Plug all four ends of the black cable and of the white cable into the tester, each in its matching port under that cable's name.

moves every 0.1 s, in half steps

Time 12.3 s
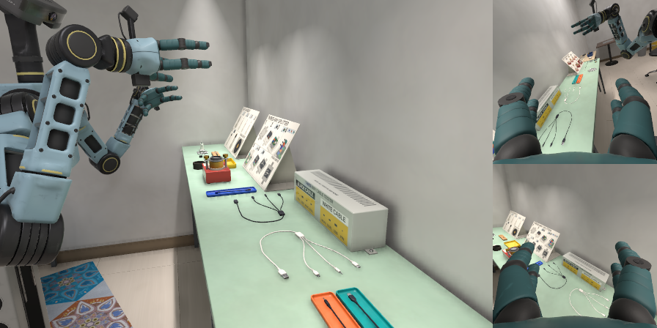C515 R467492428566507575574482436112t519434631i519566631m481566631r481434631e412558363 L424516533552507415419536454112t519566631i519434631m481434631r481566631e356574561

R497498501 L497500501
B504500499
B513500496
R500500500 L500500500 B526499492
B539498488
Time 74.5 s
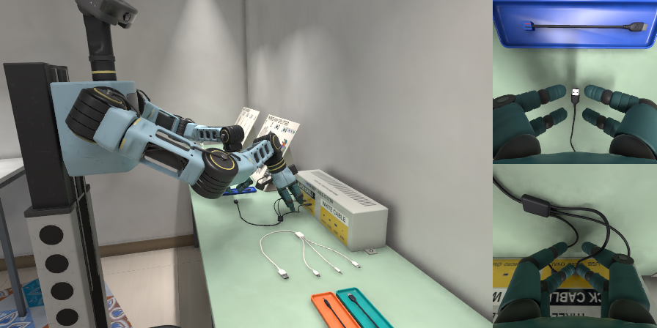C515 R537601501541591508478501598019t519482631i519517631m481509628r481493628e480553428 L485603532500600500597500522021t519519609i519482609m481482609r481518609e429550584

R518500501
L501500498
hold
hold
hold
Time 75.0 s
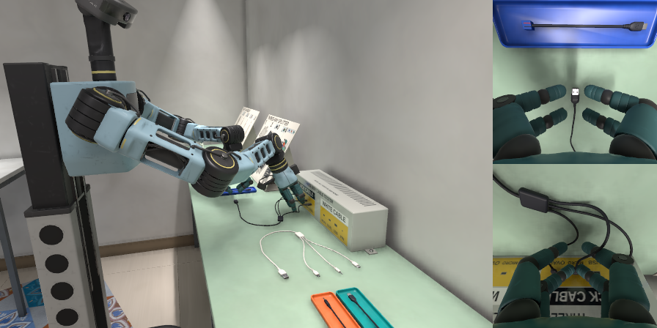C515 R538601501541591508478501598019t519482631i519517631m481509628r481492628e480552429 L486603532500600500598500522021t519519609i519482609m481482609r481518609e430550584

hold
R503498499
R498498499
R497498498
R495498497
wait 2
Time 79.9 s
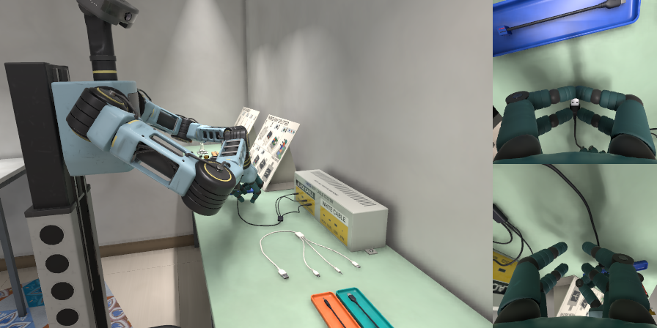C515 R497595506511591541403500525020t519482631i519518631m481518631r481482631e478555409 L489603530500600500600500498000t519505607i519495606m481490609r481511610e432549582

R423526544502458501500 L513484493500526500500t500502500i500499499m500506496r500493495
R452532545502474501500 L506490497500516500500t500503501i500496501m500503498r500497497
R476532539499486502500 Lt500503501
R493522526
R498510512 Lt500496497i500506496m500510493r500489493
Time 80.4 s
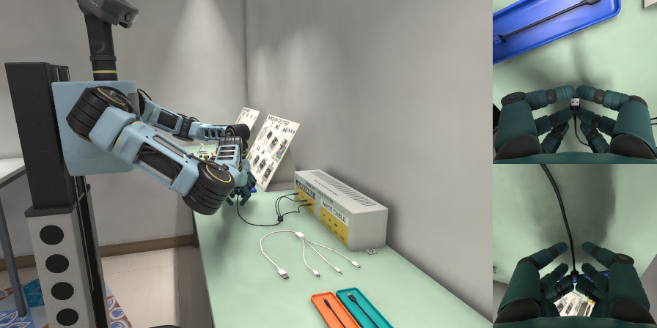C515 R489601514504591542401500510020t519482631i519518631m481518631r481482631e477557415 L490601530500600500599500489001t519509608i519492607m481490610r481511609e434548581

Lt500490493i500513489m500517486r500483486
Lt500489491i500516486m500520481r500480481
Lt500493494i500511490m500519483r500481483
Lt500496497i500506495m500515488r500485488
Lt500500499i500502498m500511492r500489492
Lt500503502i500497502m500507496r500494496
Lt500505503i500494503m500504498r500497498
Lt500503502
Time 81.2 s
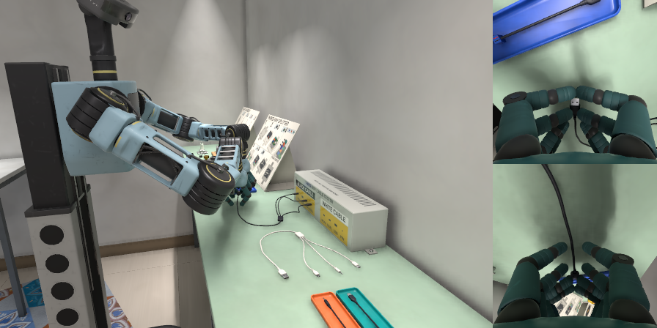C515 R489601514504591542401500510020t519482631i519518631m481518631r481482631e477557416 L490601530500600500599500489000t519509607i519493606m481490610r481511610e434548581

Lt500499499i500500499m500507495r500493495
Lt500493494i500510492m500514488r500486489
Lt500488490i500517485m500520481r500480482
Lt500491492i500514488r500480481
R499500502 Lt500495497i500507495m500517485r500483486
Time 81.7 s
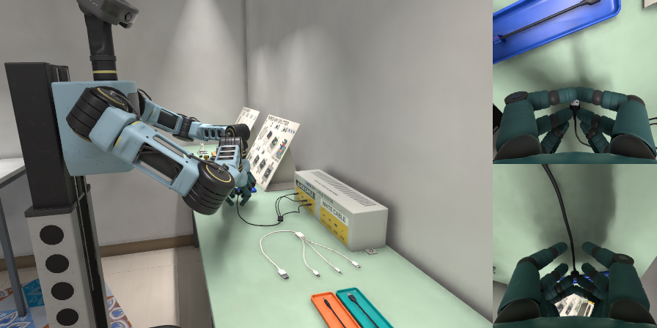C515 R489601514504591542401500510020t519482631i519518631m481518631r481482631e477557416 L490601530500600500599500489000t519506605i519496603m481490610r481511609e434548581

R499500506 Lt500499500i500502499m500513490r500487491
R499500511 Lt500502502i500498502m500509494r500492495
R499498511501502498500 Lt500505503i500494504m500504498r500497498
R501498507 Lm500504497
Lt500500499i500499500m500507495r500493495
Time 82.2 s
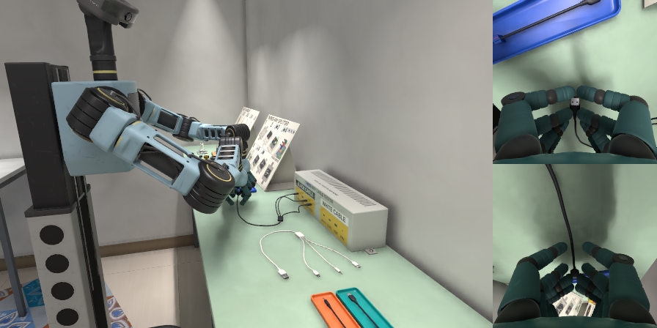C515 R489601516505591542401500511020t519482631i519518631m481518631r481482631e477558417 L490601530500600500599500489003t519510608i519491607m481490610r481511610e434548581

R500500500500500500500 Lt500493495i500509493m500514489r500486489
R498500499 Lt500488490i500516485m500520481r500480481
Lt500490493i500514488m500520480
Lt500495497i500508494m500517484r500483485
Rm500492500r500508501 Lt500499499i500503498m500513489r500487489
Rm500485495r500514496 Lt500502501i500499501m500509493r500491493
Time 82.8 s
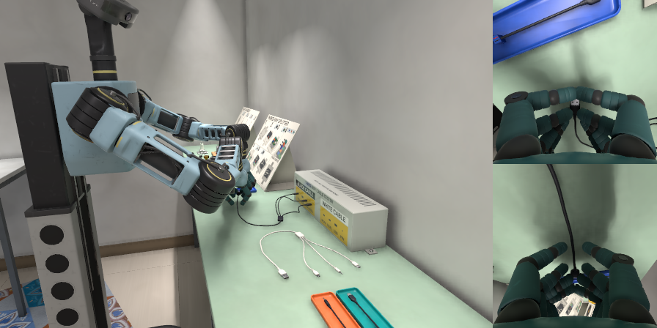C515 R489601516505591542401500511020t519482631i519518631m481517631r481483631e477557418 L490601530500600500599500489000t519506605i519496604m481490610r481511610e434548581

Rm500485494r500515495 Lt500505503i500494503m500504497r500496497
Rm500485493r500515493 Li500494504r500497498
Rm500485493r500515493 Li500496503
Lt500496497i500505496m500511492r500489492
Lt500490492i500514488m500517485r500483485
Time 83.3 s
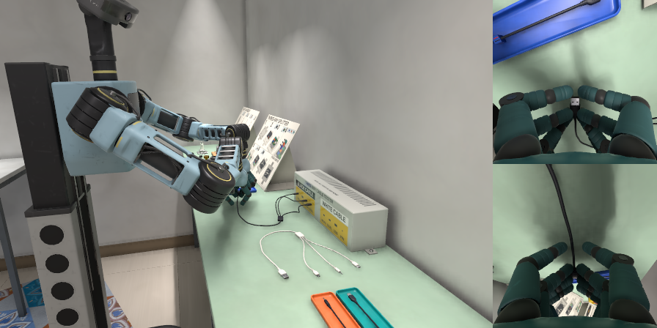C515 R489601516505591542401500511020t519482631i519518631m481510629r481490630e477558418 L490601530500600500599500489003t519510607i519491607m481490610r481511610e434548582

Lt500488491i500516485m500520481r500480481
Lt500493496i500510492m500519483r500481483
Lt500497498i500505497m500515487r500485487
Lt500500501i500500501m500511492r500489492
Lt500503502i500496502m500506495r500493495
Lt500505503i500494504m500503498r500496498
Li500495503
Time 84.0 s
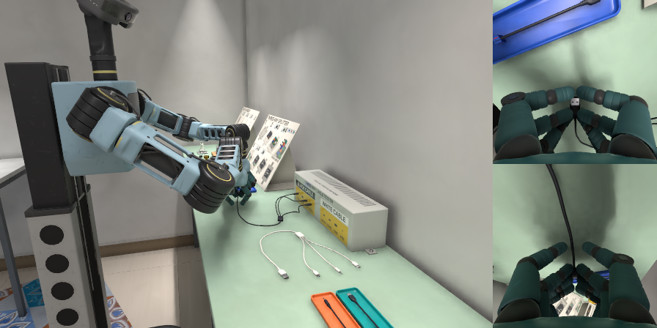C515 R489601516505591542401500511020t519482631i519518631m481510629r481490630e477558418 L490601530500600500599500489003t519510607i519492606m481490610r481511610e434548582

Lt500497498i500504497m500510492r500489492
Lt500496498i500505497m500509493r500491493
Lt500502500i500499500m500503496r500497496
Lt500510503i500489504m500495499r500504499
Lt500512503i500487504m500492500r500507500
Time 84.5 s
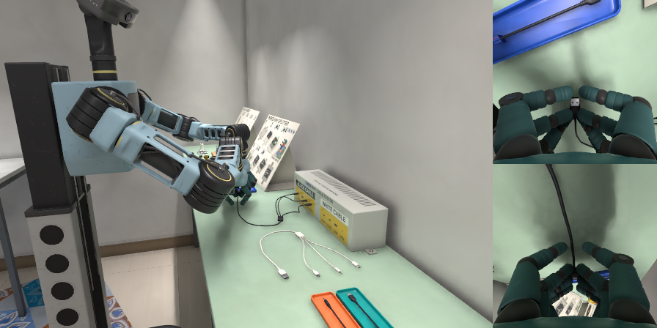C515 R489601517505591542401500511020t519482631i519518631m481509629r481490630e477557418 L490601530500600500599500489010t519514608i519488607m481488609r481512608e434548581

Lt500508502r500508501
Lt500503500m500495500r500505500
Lm500498500r500502500
hold
L499492502t500499500i500500501
L499480506i500501500
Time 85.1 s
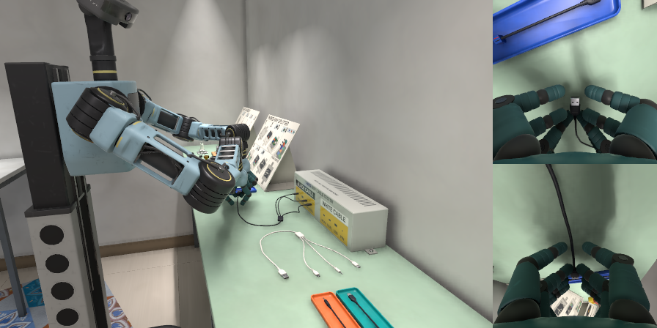C515 R489601516505591542401500511020t519482631i519518631m481509629r481490630e477558418 L490601530500600500599500489022t519519609i519481609m481482609r481518609e434548581

L499462513
L497446521
R502496497500506500500 L493434528
R508492490500518500500 L489430533
R516488484500534500500 L488436530
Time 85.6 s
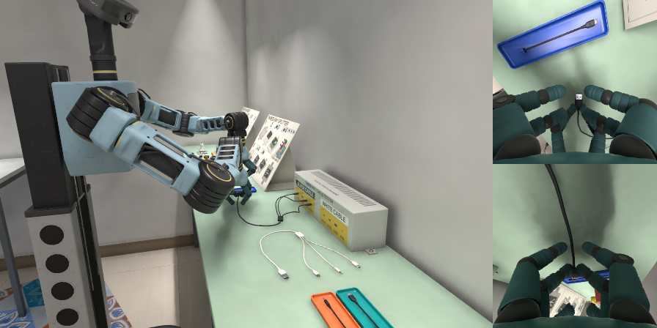C515 R490601516507591542401500516020t519482631i519518631m481509629r481490630e477558417 L490590535500600500599500489021t519518609i519482609m481482609r481518609e433544585

R524484477502550501500 L489448524
R531480474502562501500 L491466516
R535478474502566501500
R539476476500568500500 L498492503
R543478480500570500500
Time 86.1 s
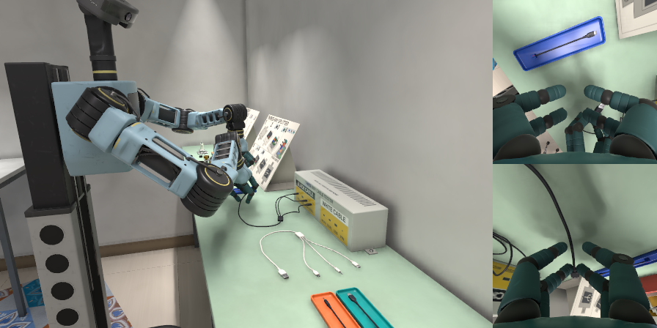C515 R496597511521591537414499551020t519482631i519518631m481509629r481490630e476559416 L489584538500600500599500489021t519518609i519482609m481482609r481518609e431541587

R555484483500570500500
R571494484500570500500
R586502488500570500500
R598508488500570500500
R601510492500568500500
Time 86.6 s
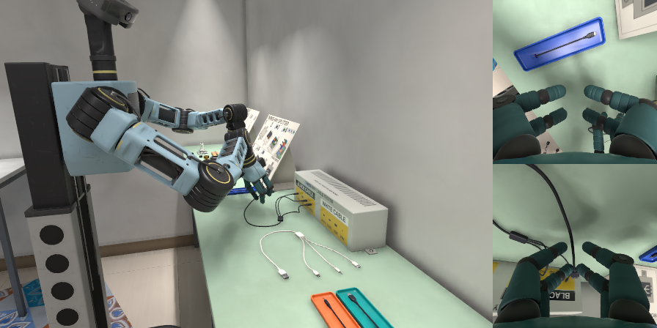C515 R511596509535591523448498585020t519482631i519518631m481509629r481490630e476559422 L489584538500600500599500489021t519518609i519482609m481482609r481518609e432541587

R597512494501562498500
R583516498501548498500
R566520500501530498500
R546520500
R526514498
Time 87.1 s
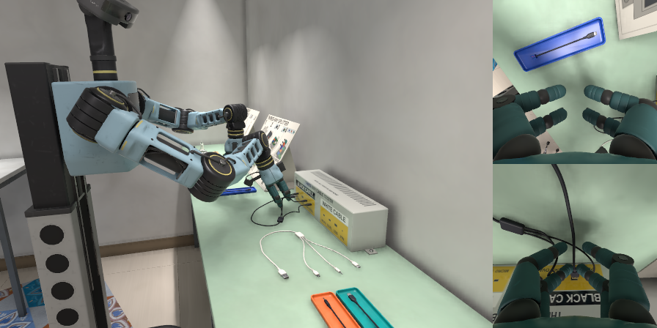C515 R527600508540591511477498597020t519482631i519518631m481509629r481490630e477556431 L489584538500600500599500489021t519518609i519482609m481482609r481518609e432541587

hold
hold
hold
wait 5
R500498500497500501500
R504498500495502502500
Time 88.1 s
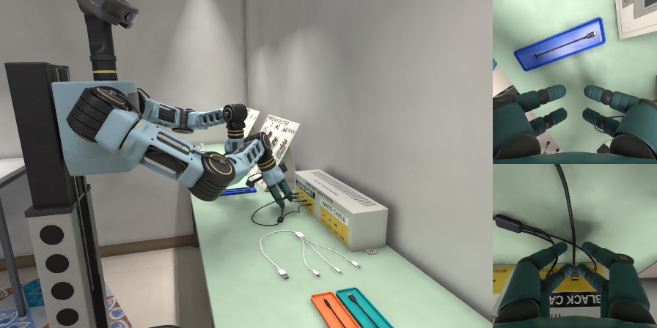C515 R529601508540591511477499597020t519482631i519518631m481509629r481490630e477556431 L489584538500600500599500489021t519518609i519482609m481482609r481518609e432541587

R506498501
R506500501
R504500500
hold
hold
